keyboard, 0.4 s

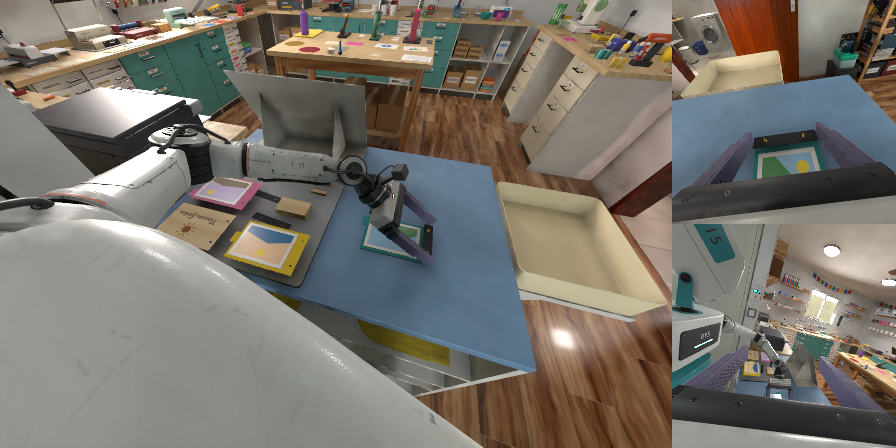R 386 22 92, -82 7 57, 55 -16 82, 128. L 227 441 328, 77 59 -24, -29 0 -96, 115. Base. Head 34 50. Camera 472, 0 76 65, 100 0 0

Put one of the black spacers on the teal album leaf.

L> a3 f1 w1 l1 x6
